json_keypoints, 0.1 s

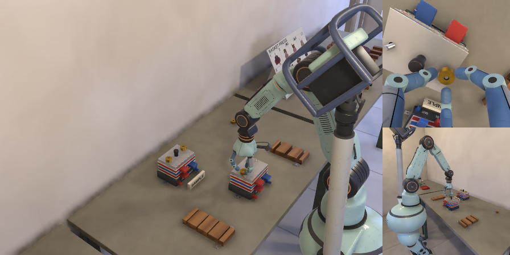R 386 -8 131, 1 1 -100, 0 100 1, 32, tips 0 -24 147, 21 12 146, -21 12 146. Base. Camera -297 1160 1269, 52 -64 -57, -78 -62 -2
{"arm": {"points": [385.0, -8.7, 251.1, 385.8, -33.8, 130.9, 385.8, 18.1, 131.3], "thumb": [0.0, -23.8, 146.6], "index": [20.9, 11.7, 146.3], "middle": [-20.8, 11.9, 146.4]}, "base": [0.0, 0.0, 0.000]}

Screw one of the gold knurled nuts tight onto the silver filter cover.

{"arm": {"points": [385.8, -8.1, 250.0, 399.5, -30.8, 130.1, 373.2, 14.6, 130.0], "thumb": [0.0, -23.9, 146.6], "index": [20.5, 12.1, 146.5], "middle": [-21.0, 12.0, 146.6]}, "base": [-0.1, 0.0, 0.000]}
